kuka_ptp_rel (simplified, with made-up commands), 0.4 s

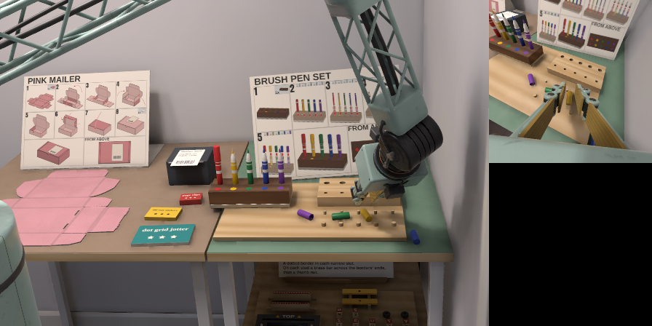R joints 65 66 93 79 49 -151, 626 -670 859, 72 22 -66, 29 -96 0, 26. Torso joints 252. Base. Camera -761 -641 1519, 91 16 -38, 14 -99 -9

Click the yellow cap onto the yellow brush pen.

PTP_REL {A1 0.31, A2 0.78, A3 -0.14, A4 1.15, A5 0.99, A6 -1.09}
